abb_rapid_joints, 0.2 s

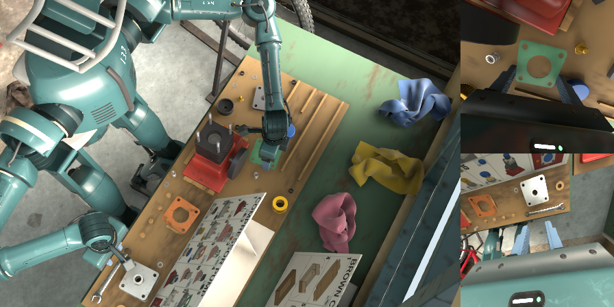R joints 94 86 -84 133 -82 97 -131, 303 -329 217, -1 0 -100, -2 -100 0, 32. L joints 85 34 -109 88 86 -68 -116, 487 170 27, 0 0 -100, -14 99 0, 81. Torso joints 384. Base. Camera 750 -527 1696, -20 35 -91, 87 48 -1
T_ROB_R: MoveAbsJ [94.0,86.1,-83.7,133.4,-82.1,97.4,-131.1], vmax, fine, tool0;
T_ROB_R: g_MoveTo 32.4;
T_ROB_L: MoveAbsJ [85.0,34.3,-109.3,88.5,86.3,-67.9,-116.3], vmax, fine, tool0;
T_ROB_L: g_MoveTo 81.0;
Set_torso [384.1];
Set_base [0.0,0.0,0.0];

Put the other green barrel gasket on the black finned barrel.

T_ROB_L: MoveAbsJ [85.6,34.7,-108.9,89.1,86.6,-68.6,-116.1], vmax, fine, tool0;
T_ROB_L: g_MoveTo 71.0;
